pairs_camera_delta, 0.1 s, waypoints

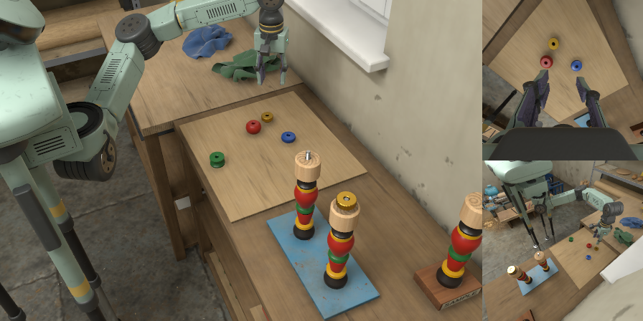R 88 -238 1333, 6 73 68, 96 15 -24, 49. Base. Camera 953, -6 -73 -68

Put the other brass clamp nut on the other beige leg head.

position x=-5 y=+18 z=+99 rotation rx=-0.2 ry=-2.4 rz=-2.5 grip=+1 | base forward=+0 left=+0 turn_left=+0.0
